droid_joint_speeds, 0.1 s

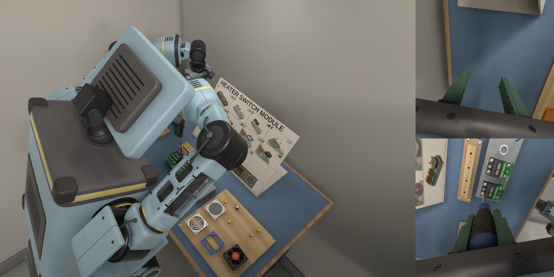R joints 151 3 -103 97 -54 74 140, 377 75 209, -3 6 -100, -82 -58 -1, 29. L joints 124 43 -95 75 96 -92 122, 600 317 126, 1 0 -100, -100 0 -1, 51. Torso joints 416. Base. Camera 79 -553 973, 36 53 -76, 85 -53 4

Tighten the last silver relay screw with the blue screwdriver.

[-0.32, -0.01, 0.36, -0.07, -0.25, 0.45, -2.03, 1.00, 0.01, 0.02, 0.00, 0.03, 0.00, 0.00, 0.02, 0.54, 0.000, 0.000, 0.000, 0.00]
